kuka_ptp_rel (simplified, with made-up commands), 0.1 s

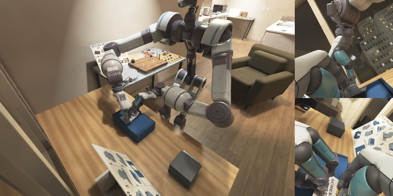R joints 84 40 -76 104 75 -55 -11, 661 1 109, 0 -1 -100, 32 95 -1, 4, tips 22 46 154, 30 70 154, 6 70 154. L joints 76 33 -104 125 -38 -102 101, 593 0 118, 75 2 -66, -66 -9 -75, 0, tips 21 -48 152, 30 -63 153, 6 -66 154. Torso joints 486. Base. Camera 1031 522 751, -57 -54 -62, -70 71 4

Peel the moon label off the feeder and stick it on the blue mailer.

R: GRIP(3.6)
